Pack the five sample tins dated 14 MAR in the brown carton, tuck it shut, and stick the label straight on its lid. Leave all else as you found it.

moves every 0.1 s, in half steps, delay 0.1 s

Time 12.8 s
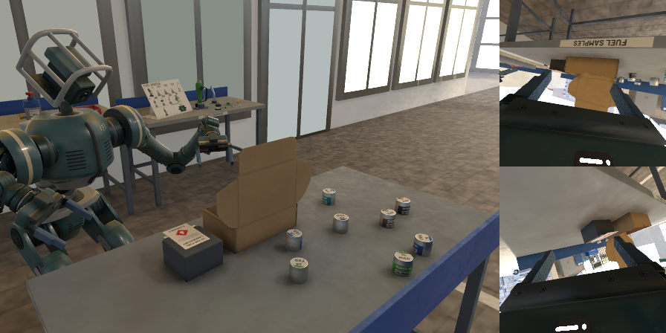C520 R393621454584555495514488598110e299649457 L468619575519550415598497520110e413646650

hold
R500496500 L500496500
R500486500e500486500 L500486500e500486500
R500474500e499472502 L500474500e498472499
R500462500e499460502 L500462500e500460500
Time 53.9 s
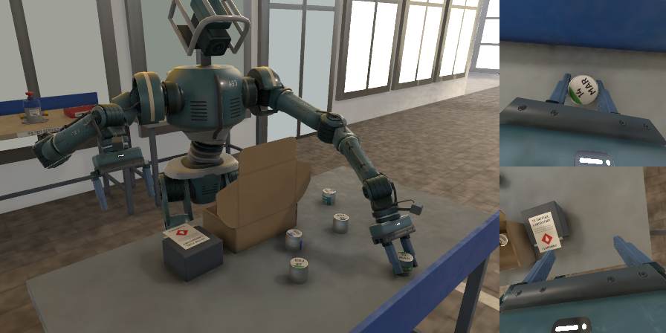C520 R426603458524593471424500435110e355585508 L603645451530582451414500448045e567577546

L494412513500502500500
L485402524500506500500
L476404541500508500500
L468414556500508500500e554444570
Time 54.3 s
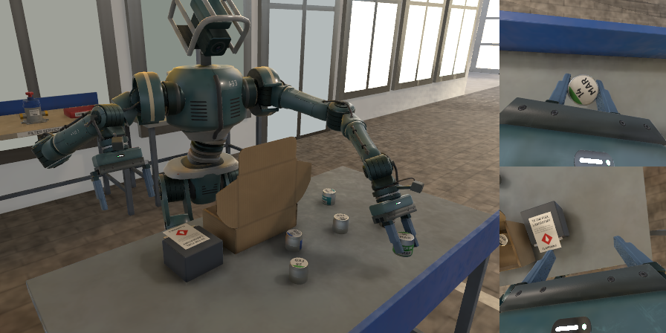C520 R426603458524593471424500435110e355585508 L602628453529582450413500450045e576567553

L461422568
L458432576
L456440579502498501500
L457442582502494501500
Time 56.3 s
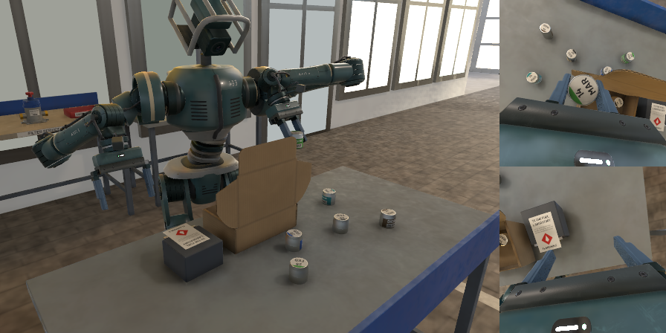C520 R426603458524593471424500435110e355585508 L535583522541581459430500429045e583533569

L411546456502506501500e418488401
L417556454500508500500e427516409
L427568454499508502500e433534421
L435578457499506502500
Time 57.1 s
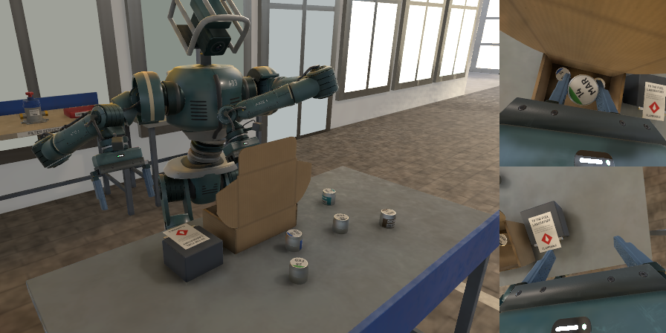C520 R426603458524593471424500435110e355585508 L505611505539582457425500433045e554541535

L494546498
L498516499
hold
hold
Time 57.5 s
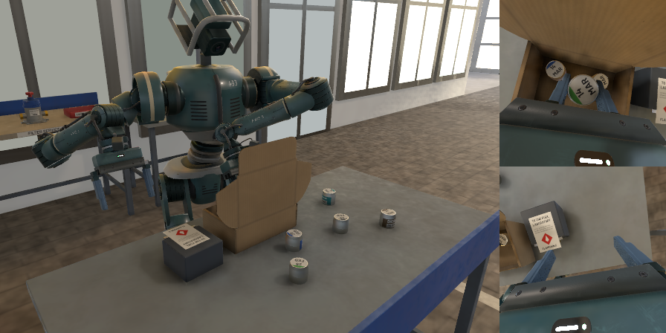C520 R426603458524593471424500435110e355585508 L503621504538582457425500434045e550547532

hold
hold
L502498501
hold
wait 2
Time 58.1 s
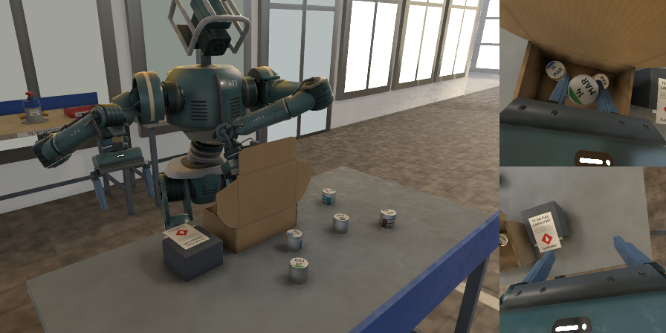C520 R426603458524593471424500435110e355585508 L503621504538582457425500434045e551547532

L500528500
L500556500
L499572502500502500500
L499570502e487540491
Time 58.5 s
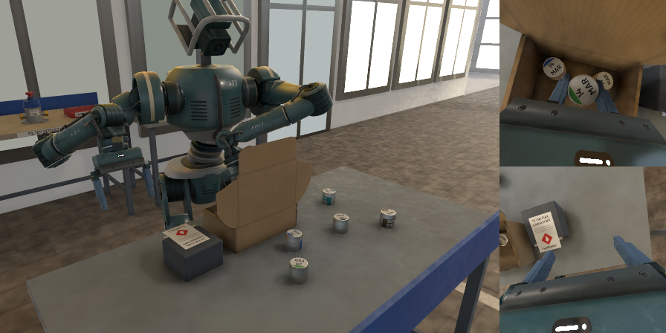C520 R426603458524593471424500435110e355585508 L503629504538582457425500434045e550551531

L499560502
L500546500
L500534500
L500526500
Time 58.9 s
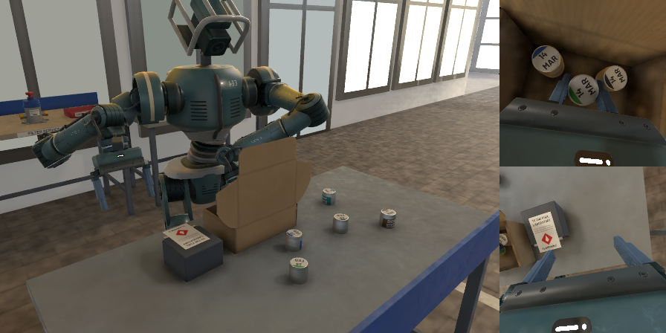C520 R426603458524593471424500435110e355585508 L503641504538582457425500434045e548559530

L500514500
L499504502500500500511
hold
hold
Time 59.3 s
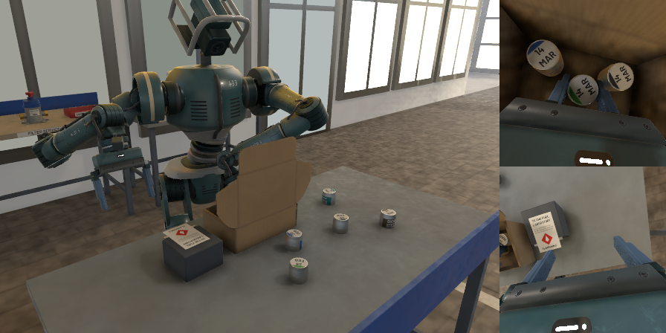C520 R426603458524593471424500435110e355585508 L503644504538582457425500434051e547562530

hold
L501496498
L501470498
L502440501e510458503
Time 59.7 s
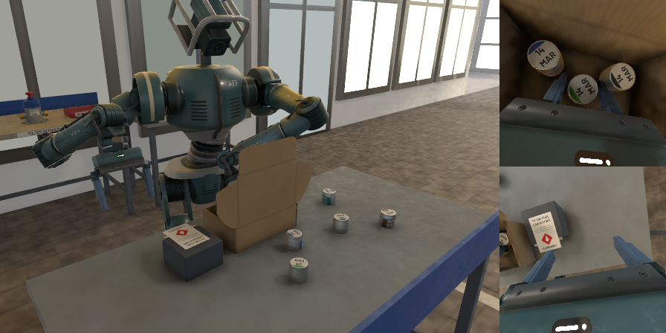C520 R426603458524593471424500435110e355585508 L503643504538582457425500434056e547561530

L507416507502498501500e520438509
L515404513502494501516e527436517
L531404522502492501500e541436529
L543408533502490501500
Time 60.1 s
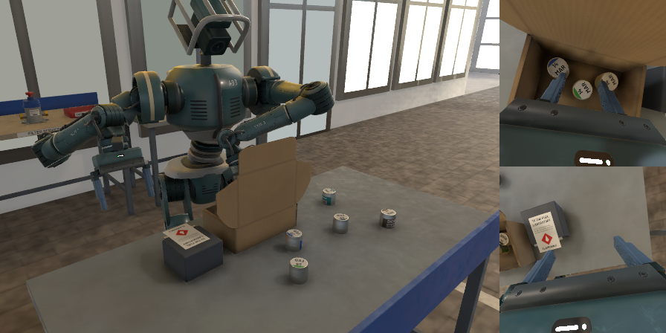C520 R426603458524593471424500435110e355585508 L505625506538582458426500433065e551550532

L554412538503486502500
L559418542503484502500
L565424543503484502500
L570430542503484502500e562456578
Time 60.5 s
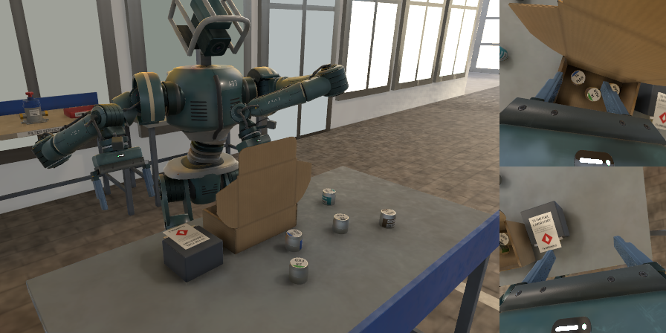C520 R426603458524593471424500435110e355585508 L517606515540584463433499426072e564539542

L578434543505482503500e565462592
L581440538505482503500e563474601
L587450532505484503500
L595458525505484503500
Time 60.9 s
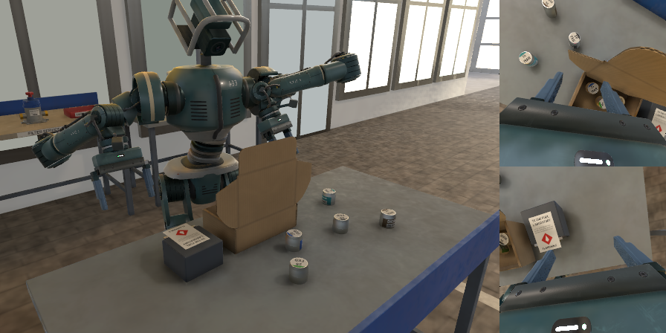C520 R426603458524593471424500435110e355585508 L533593523541586470442499418072e578531562

L602472516505486503500
L606486502502488504500
L606506489502490504500
L602520481504494505500
